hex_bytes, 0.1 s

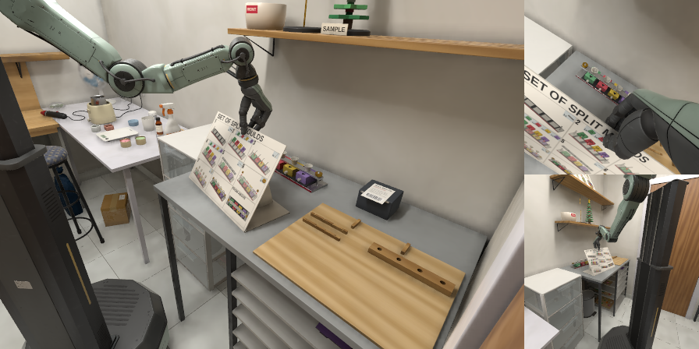R -41 343 944, -28 94 -21, 75 35 56, 0, tips 19 45 148, 31 63 149, 8 62 150, -14 52 67. Base. Camera 594, 2 48 88, 100 -3 0

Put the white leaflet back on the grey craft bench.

800800800800800800FF38017F380280180F803800800800800800800800800800
